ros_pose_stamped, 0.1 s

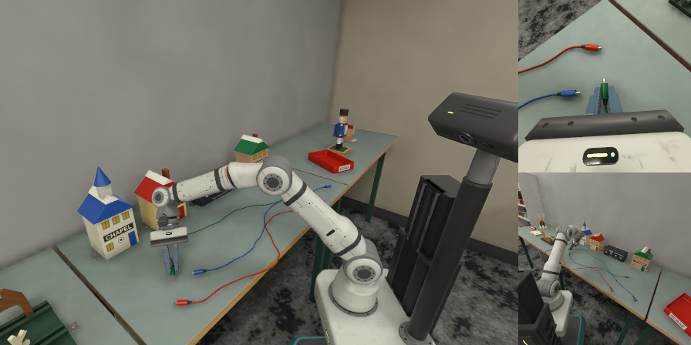R 661 5 36, -14 57 -81, 97 25 0, 13. Base. Camera 421 657 673, -4 -90 -42, -100 3 2
pose: {position: {x: 0.6605, y: 0.0051, z: 0.0356}, orientation: {x: -0.584, y: -0.751, z: -0.192, w: 0.243}}
gripper: {position: 0.0127}
base: {forward: 0.0000, left: 0.0000, turn_left: 0.000}

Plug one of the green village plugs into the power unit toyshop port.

pose: {position: {x: 0.6465, y: -0.0263, z: 0.0483}, orientation: {x: -0.644, y: -0.700, z: -0.211, w: 0.227}}
gripper: {position: 0.0000}
base: {forward: 0.0001, left: 0.0000, turn_left: 0.000}
